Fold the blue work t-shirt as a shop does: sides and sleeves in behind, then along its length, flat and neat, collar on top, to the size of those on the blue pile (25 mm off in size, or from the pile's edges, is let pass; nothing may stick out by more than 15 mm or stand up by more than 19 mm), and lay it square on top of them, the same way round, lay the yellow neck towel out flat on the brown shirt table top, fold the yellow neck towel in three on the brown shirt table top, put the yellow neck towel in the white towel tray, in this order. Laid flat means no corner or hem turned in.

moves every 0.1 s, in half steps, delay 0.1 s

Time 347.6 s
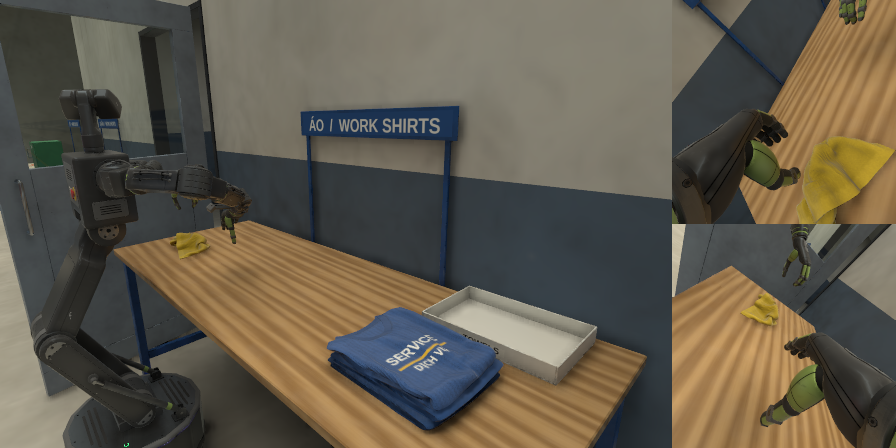C516 R391614639489597521454476585096t515488623i521606624m504606625r487607621l472604602e396546541 L323602721511599509401512495051t515486624i521420625m504420625r488420622l473418610e219553732

hold
hold
hold
hold
E494501
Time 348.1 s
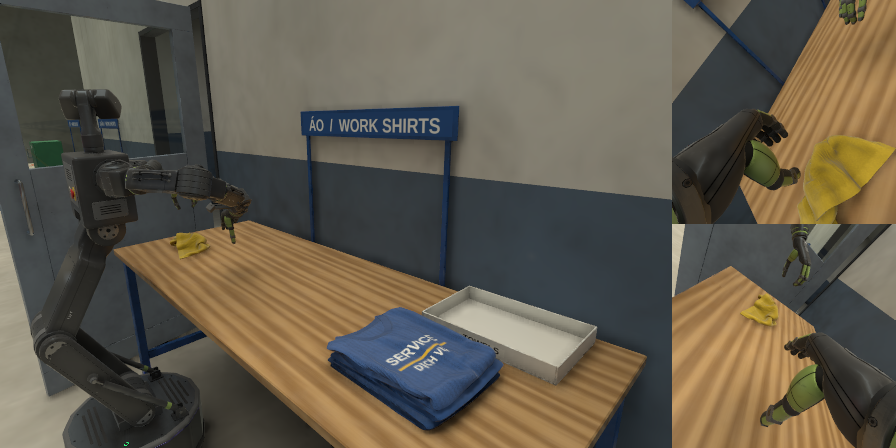C516 R391614640488597521454476585096t515488623i521606624m504606625r487607621l472604602e395546542 L323602721511599509401512495051t515486624i521420625m504420625r488420622l473418610e218553733

E472504
E439509
E407513
E386516
E381517
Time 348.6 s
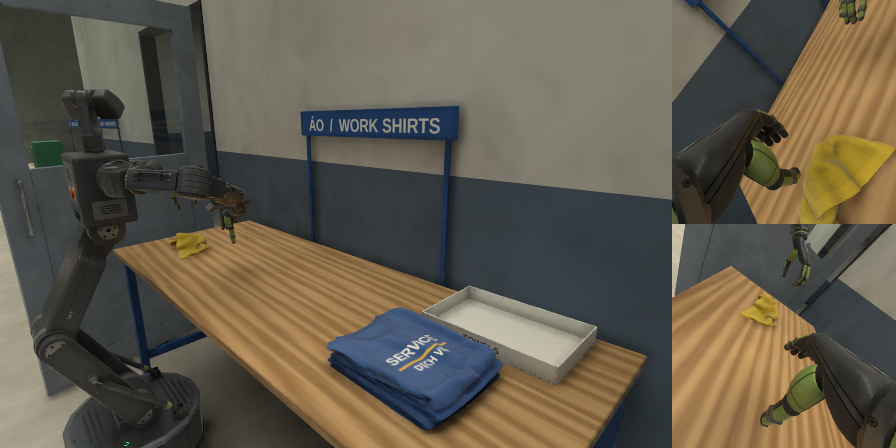C516 R391614640489597521454476585096t515488623i521606624m504606625r487607621l472604602e395546542 L322602722511599509401512495051t515486624i521420625m504420625r488420622l473418610e218552733

E395515
E425511
hold
hold
hold
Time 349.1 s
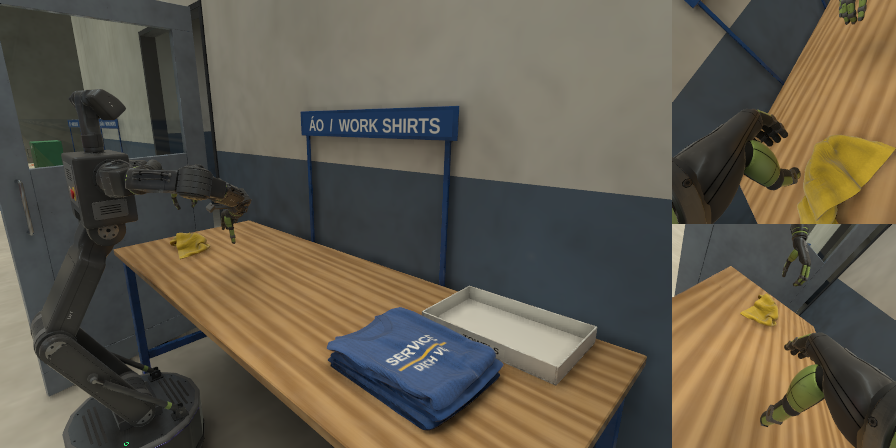C516 R391614640489597521454476585096t515488623i521606624m504606625r487607621l472604602e395546542 L322602721511599509401512495051t515486624i521420625m504420625r488420622l473418610e218552733

hold
hold
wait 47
R490498506t500513501i500489501m500492500r500492500l500495503 L497498499t500501500i500499500m500499500r500499500l500499500
R480498517t500518501i500484501m500487500r500487500l501491505
R469500529497500499500t500516501i500486501m500487500r500488500l501491504 L497498502
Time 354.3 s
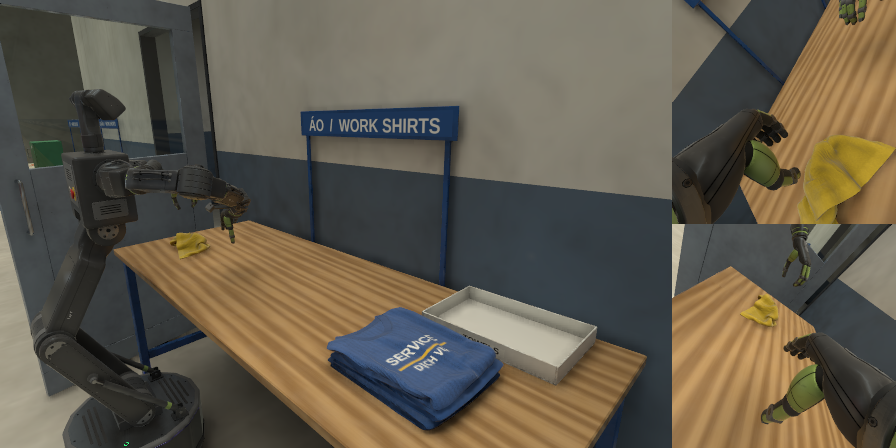C516 R390614641488597521454476585091t515494624i521599625m504602625r487602622l472602604e395546543 L322602722511599509401512495052t515486624i521420625m504420625r488420622l473418610e218552733

R456502539496500498500t500514500i500488500m500488500r500488500l501491504 L493498504502498499500
R447504547496500498500t500513500i500487500m500488500r500488500l500493503e520480556 L492500505
R440506551496500498500t500512500i500488500m500488500r500488500l500484502e521474564 L492500505501498497500
R438508552497500499500t500511500i500488500m500488500r500488500e519472580 L491500508
R437510551496498500500i500495500m500488500r500488500l500490499 L491500508500498500500
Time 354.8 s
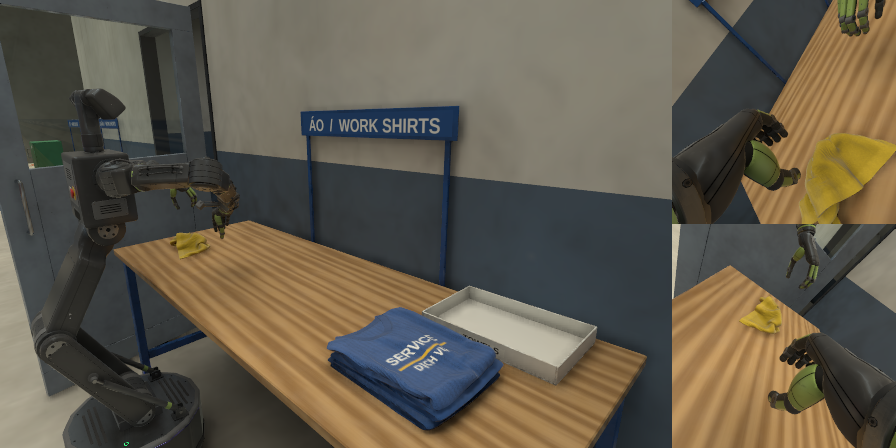C516 R377616653490598518454480586049t515516624i521578625m504582625r487582621l473582610e400542555 L321602723512599510401513494052t515487624i521420625m504419625r488419622l472417610e216551732

R439510550t500501500i500495500m500495500r500495500 L489498509502498499500
R439514550496500498500t500501500m500495500r500496500l500496500 L488498507502498499500
R438516548496500498500t500501500i500497500m500499500r500498500 L488500507
R440516547496500498500t501512498i499493499m500497499 L489500509502498499500
R440518544496500500500t500503500i500497500m500499500 L487502510
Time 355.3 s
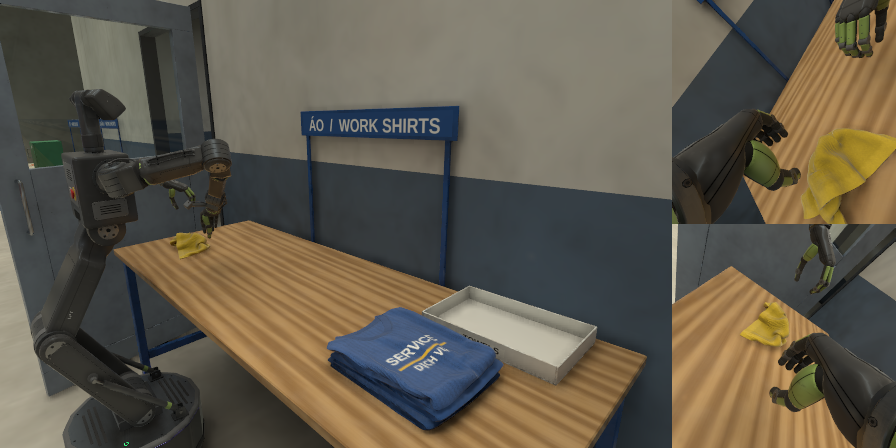C516 R360620667491599513453484587035t515521624i521571625m504572625r488573622l473574609e401531583 L318602726513599511401513492052t515487624i521420625m504419625r488419622l472417610e213550730

R440518544494500499500t501510498i500495499m500496499 L488500507501498497500
R438518544496500498500t499495501i500504500m500500501e440462622 L486500508501498497500
R435520543497500495500e431474616 L485502510502496496500
R434524541495500496500e426486608 L483506511502496496500
R434528541495500496500e427496595 L483506511502496496500
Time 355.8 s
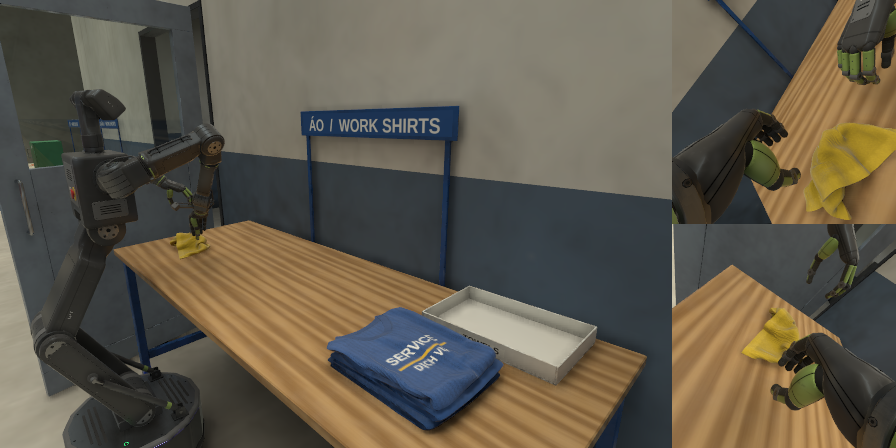C516 R344626679493599509453489587032t515524624i521571625m504571625r488572622l473574609e387520616 L315603730515598512402516490052t515487624i521420625m504419625r488419622l472417610e209547727

R435532540495500496500t500499500e433514582 L483506515502496496500
R438534536495500496500e440526570 L483506515502498496500
R444538535497500495500e445530560 L482508513502498496500
R451540531497500495500e450536552 L481508512504496495500
R461544524495500496500e460542541 L483508511504494495500
